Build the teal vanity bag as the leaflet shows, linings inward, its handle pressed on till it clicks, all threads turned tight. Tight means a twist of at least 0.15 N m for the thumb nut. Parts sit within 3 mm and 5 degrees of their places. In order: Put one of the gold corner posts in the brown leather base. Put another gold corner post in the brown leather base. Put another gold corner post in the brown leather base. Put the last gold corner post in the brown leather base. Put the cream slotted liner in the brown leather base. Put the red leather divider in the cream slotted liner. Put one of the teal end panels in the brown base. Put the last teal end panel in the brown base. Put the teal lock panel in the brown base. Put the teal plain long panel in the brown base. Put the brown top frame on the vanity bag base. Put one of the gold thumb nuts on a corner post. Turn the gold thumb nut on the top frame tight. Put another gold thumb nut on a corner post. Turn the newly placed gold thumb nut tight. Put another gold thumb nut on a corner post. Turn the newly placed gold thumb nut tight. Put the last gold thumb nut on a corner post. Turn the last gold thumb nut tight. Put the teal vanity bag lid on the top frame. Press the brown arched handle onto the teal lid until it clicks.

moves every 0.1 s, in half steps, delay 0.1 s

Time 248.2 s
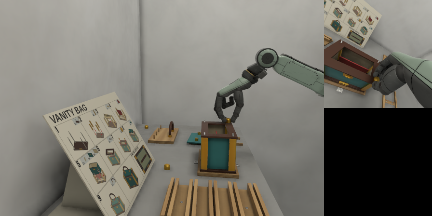C510 R564555487500600499411500547012t519539648i530571650m508570650r487551568e672526461

R498498499501572498500
R500500500501572498500
R500498500500574500500
R500498500500578500500
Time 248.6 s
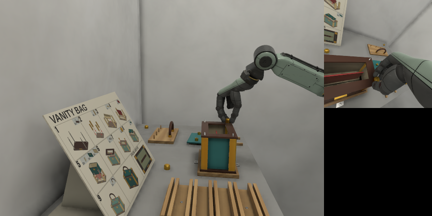C510 R563555487499600499449500586012t519539648i530571649m508570650r487551568e664523457

R499500502501580498500
R500498500499582497500
R500498500499582497500
R500498500499564497500
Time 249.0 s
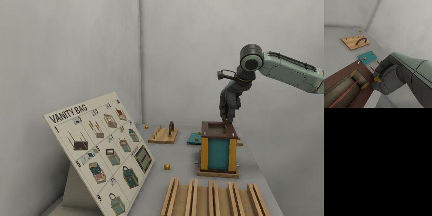C510 R563555487498600500500500600012t519539648i530571650m508570650r487551568e653516455

R500498500499530497500
hold
R502498501499500497500
R500498500
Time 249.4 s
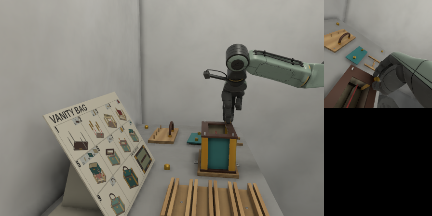C510 R563555487499600500529500596012t519539648i530571650m508570650r487551568e644510455

hold
Rt501508498i500496499m500496498
R500498500500496500500t500499500i500499500m500499500
R500498500500494500500i500501500m500501500
